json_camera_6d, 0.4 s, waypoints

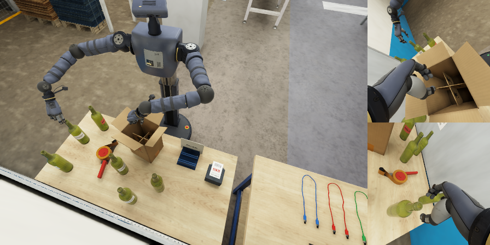R -823 -28 1181, -16 61 78, 50 73 -47, 52, tips 15 13 124, 23 80 125, 6 80 125, -10 40 66, -22 39 60. L -281 -4 1083, 3 57 82, 94 27 -22, 23, tips 15 -28 124, 23 -65 126, 6 -66 125, -10 -40 66, -22 -40 59. Base. Camera 1320, 1 -55 -84
{"right": {"position": [-0.823, -0.028, 1.181], "rotation": [0.853, -0.313, 0.418, 0.498, 0.728, -0.471], "gripper": 0.052, "thumb": [0.015, 0.013, 0.124], "index": [0.023, 0.080, 0.125], "middle": [0.006, 0.080, 0.125], "ring": [-0.010, 0.040, 0.066], "little": [-0.022, 0.039, 0.060]}, "left": {"position": [-0.281, -0.004, 1.083], "rotation": [0.346, -0.780, 0.521, 0.938, 0.269, -0.220], "gripper": 0.023, "thumb": [0.015, -0.028, 0.124], "index": [0.023, -0.065, 0.126], "middle": [0.006, -0.066, 0.125], "ring": [-0.010, -0.040, 0.066], "little": [-0.022, -0.040, 0.059]}, "base": [0.000, 0.000, 0.000]}

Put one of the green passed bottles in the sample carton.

{"right": {"position": [-0.821, -0.023, 1.191], "rotation": [0.853, -0.311, 0.418, 0.497, 0.729, -0.471], "gripper": 0.042, "thumb": [0.015, 0.019, 0.124], "index": [0.023, 0.075, 0.125], "middle": [0.006, 0.075, 0.125], "ring": [-0.010, 0.040, 0.065], "little": [-0.021, 0.039, 0.059]}, "left": {"position": [-0.280, -0.004, 1.083], "rotation": [0.346, -0.780, 0.521, 0.938, 0.269, -0.220], "gripper": 0.023, "thumb": [0.015, -0.028, 0.124], "index": [0.023, -0.065, 0.126], "middle": [0.006, -0.066, 0.125], "ring": [-0.010, -0.040, 0.065], "little": [-0.022, -0.040, 0.059]}, "base": [0.000, 0.000, 0.001]}
